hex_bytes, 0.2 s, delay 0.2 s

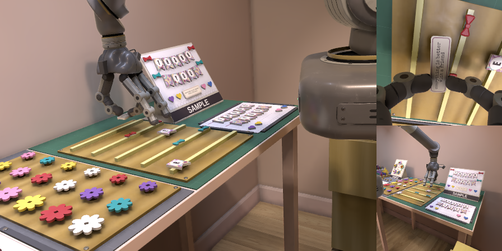R -188 266 995, 2 100 -1, 89 -2 -46, 18, tips 0 -22 158, 30 105 171, 0 19 160, -30 104 171. Camera 321, -3 30 95, 100 9 0

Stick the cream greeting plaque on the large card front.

75BA4B805809804811FB18008008008008107F280080080080080D7F0
